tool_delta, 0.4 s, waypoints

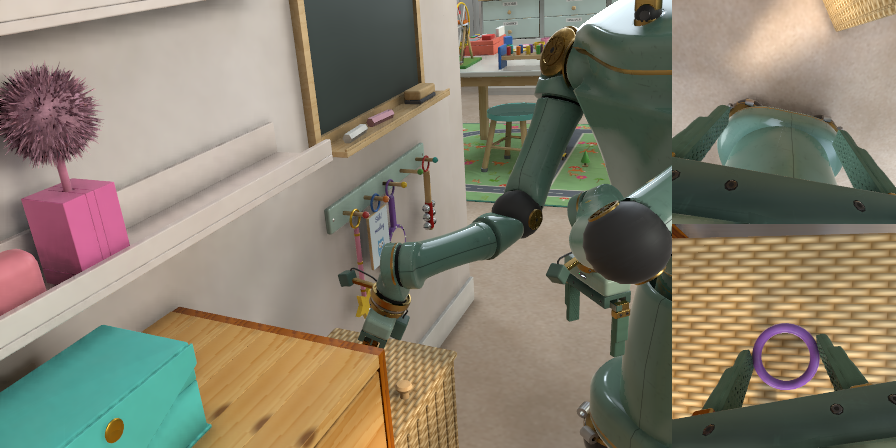R -28 673 1024, -40 91 12, 27 0 96, 67. L 356 617 957, 0 100 0, -26 0 97, 110. Camera 1167, -4 37 93, 99 12 0

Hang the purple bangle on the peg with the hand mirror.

R509564463494531502496 L500500500
